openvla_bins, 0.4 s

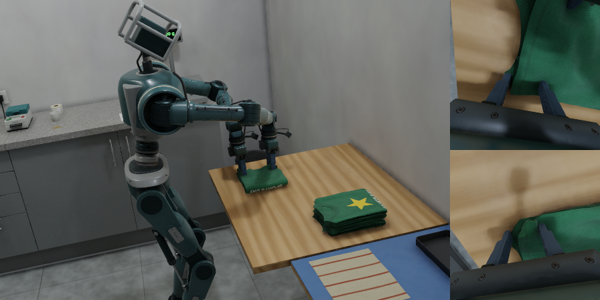R 201 65 2193, 9 96 27, 20 25 -95, 48. L 76 88 2176, 18 94 30, 20 27 -94, 52. Base. Camera 970, -11 -91 -39

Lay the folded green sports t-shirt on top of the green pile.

128 131 129 128 128 128 112 129 133 129 128 128 128 119 128 128 128
